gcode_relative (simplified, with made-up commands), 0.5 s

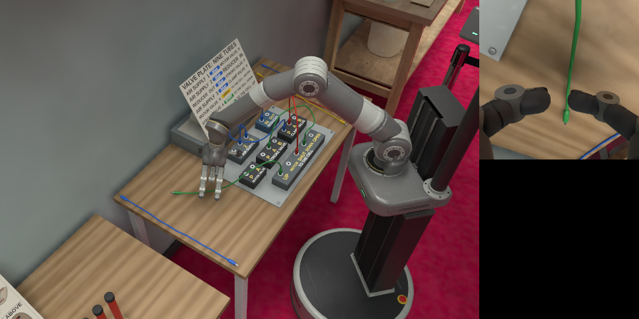R 653 -227 952, 13 -4 -99, 26 97 0, 16, tips 0 -21 158, 30 125 157, 0 18 160, -30 124 158. Base. Camera 794 955 2344, -14 -66 -74, -98 21 0

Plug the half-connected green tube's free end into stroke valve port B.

G91 G1 X0.0 Y0.0 Z0.0 A0.0 B0.0 C0.0 S16.1
M100 (base) 110.6 -0.9 -0.8
